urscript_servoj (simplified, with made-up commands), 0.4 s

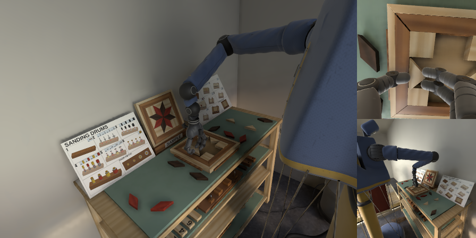R joints 83 32 -111 114 -70 -15 -85, 607 -107 57, 0 0 -100, -24 -97 0, 23, tips 0 -25 159, 15 21 160, -15 21 160. Torso joints 882. Camera 132 752 773, 49 -74 -46, -86 -51 -10
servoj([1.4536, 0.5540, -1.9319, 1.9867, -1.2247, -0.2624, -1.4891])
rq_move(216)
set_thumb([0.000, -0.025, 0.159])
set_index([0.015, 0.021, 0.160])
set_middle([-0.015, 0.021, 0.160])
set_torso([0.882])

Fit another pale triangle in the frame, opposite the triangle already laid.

servoj([1.4388, 0.5457, -1.9356, 1.9710, -1.2145, -0.2739, -1.4972])
rq_move(229)
set_thumb([0.000, -0.021, 0.157])
set_index([0.015, 0.019, 0.159])
set_middle([-0.015, 0.019, 0.159])
